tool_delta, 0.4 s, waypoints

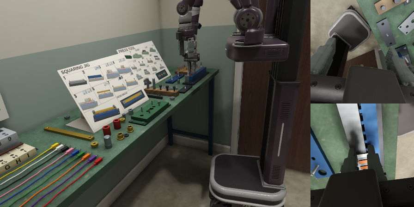R 220 376 1469, 0 100 0, 86 0 -51, 21. L 146 201 1167, 1 100 0, -34 0 94, 94. Base. Camera 1263, -3 37 93, 100 8 0

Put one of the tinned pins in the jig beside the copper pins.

R500499500500500500510 L500500500 B500500500
